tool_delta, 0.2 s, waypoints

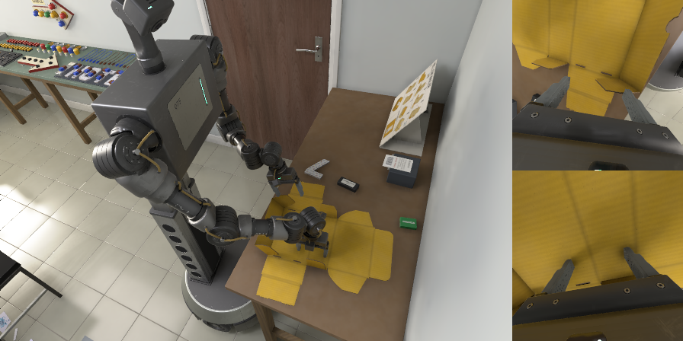R 71 1149 622, 0 100 0, 94 0 -34, 92. L 4 1054 839, 26 95 -18, -90 30 31, 96. Base. Camera 1944, -9 73 68, 99 13 0

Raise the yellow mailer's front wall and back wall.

R498495516499500500500 L499464513505500500499 B500500500
